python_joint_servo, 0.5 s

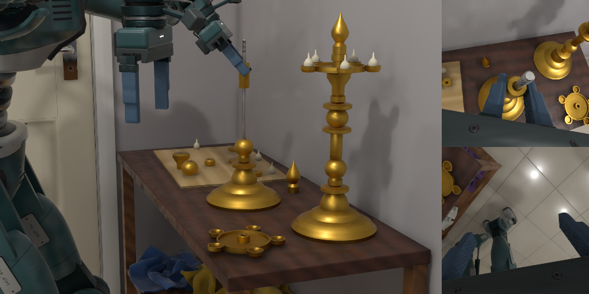R joints 93 95 -87 129 -86 95 -127, 301 -389 1020, 1 0 -100, -33 -94 -1, 110. L joints 69 39 -71 122 42 -87 66, 494 100 1021, 63 -12 -77, -17 -98 1, 23. Torso joints 425. Base. Camera 341 -1462 1199, 6 97 -22, 100 -7 0
right.servo_j([1.622, 1.666, -1.513, 2.254, -1.505, 1.651, -2.214])
right.gripper.move(0.110)
left.servo_j([1.210, 0.681, -1.242, 2.132, 0.740, -1.514, 1.155])
left.gripper.move(0.023)
torso.move(0.425)
base.move(0.000, 0.000, 0.000)

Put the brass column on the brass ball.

right.servo_j([1.624, 1.667, -1.511, 2.254, -1.503, 1.655, -2.214])
left.servo_j([1.031, 0.687, -1.379, 2.050, 0.492, -1.326, 1.209])
left.gripper.move(0.000)
torso.move(0.424)
